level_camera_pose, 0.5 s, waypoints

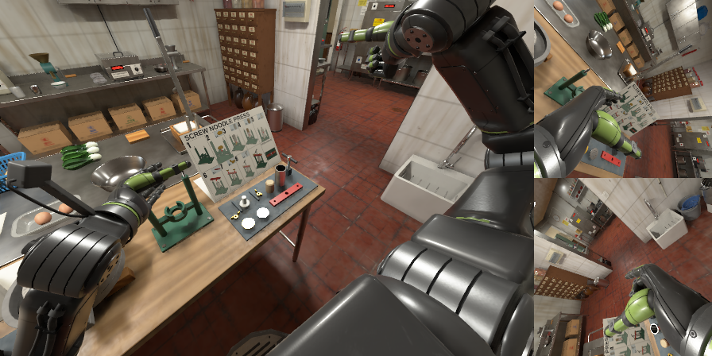R 211 65 499, -45 21 87, 86 35 37, 72, tips 15 -12 123, 15 105 124, 6 43 75, -10 40 66, -22 39 60. L -210 252 308, 50 6 87, 80 -42 -43, 96, tips 15 12 123, 21 -106 124, 4 -106 125, -13 -107 122, -28 -104 102. Base. Camera 606, 0 68 73, 100 0 0
R553516375455521587586535537072t500500500i500500500m500500500r500500500l500500500 L447563327550506587580458457096t500500500i500500500m500500500r500500500l500500500 B500500500

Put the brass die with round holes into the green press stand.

R549543379448560561580508559072i500500501 L448563327550506587580458457096
